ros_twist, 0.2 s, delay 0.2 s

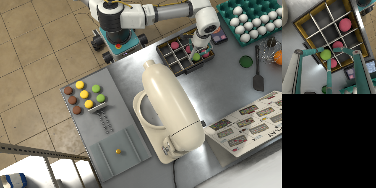R 605 186 51, 0 0 -100, -48 88 0, 41, tips 0 -28 199, 20 12 198, -25 16 199. Base. Camera 966 -275 1189, -26 11 -96, 48 87 -3

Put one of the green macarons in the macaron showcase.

twist: {linear: {x: 0.000, y: 0.000, z: 0.000}, angular: {x: 0.00, y: 0.00, z: 0.00}}
gripper: {position: 0.043}
thumb: {thumb_x: 0.000, thumb_y: -0.014, thumb_z: 0.002}
index: {index_x: 0.006, index_y: 0.000, index_z: -0.001}
middle: {middle_x: -0.013, middle_y: 0.013, middle_z: 0.002}
cmd_vel: {linear: {x: 0.000, y: 0.000}, angular: {z: 0.00}}
